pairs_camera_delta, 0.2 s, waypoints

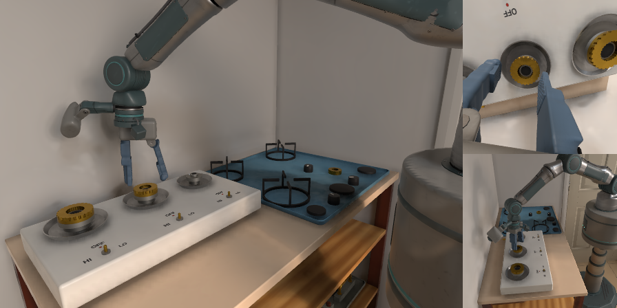R -242 61 729, -5 96 27, -96 3 -27, 65. Base. Camera 387, -3 -96 -28

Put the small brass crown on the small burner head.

position x=+28 y=-19 z=+11 rotation rx=-0.1 ry=+0.0 rz=-0.1 | base forward=+0 left=+0 turn_left=+0.0
